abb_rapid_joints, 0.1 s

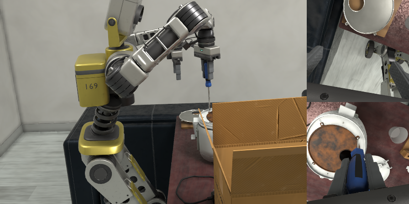R joints 130 4 -111 93 -51 75 50, 375 38 324, 2 -1 -100, -43 90 -2, 24. L joints 132 98 -120 128 93 -103 31, 287 390 241, 0 0 -100, 0 -100 0, 110. Torso joints 397. Base. Camera 97 -1621 817, 3 94 -33, 100 -6 -7
T_ROB_R: MoveAbsJ [130.0,4.4,-111.4,92.8,-50.6,75.2,49.5], vmax, fine, tool0;
T_ROB_R: g_MoveTo 23.9;
T_ROB_L: MoveAbsJ [132.3,98.5,-120.2,127.8,92.7,-102.7,31.3], vmax, fine, tool0;
T_ROB_L: g_MoveTo 110.0;
Set_torso [396.7];
Set_base [0.0,0.0,0.0];

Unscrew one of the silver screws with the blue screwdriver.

T_ROB_R: MoveAbsJ [126.0,6.6,-107.2,94.4,-55.7,77.3,24.8], vmax, fine, tool0;
T_ROB_R: g_MoveTo 0.0;
T_ROB_L: MoveAbsJ [132.3,98.3,-120.2,127.7,92.8,-102.7,31.3], vmax, fine, tool0;
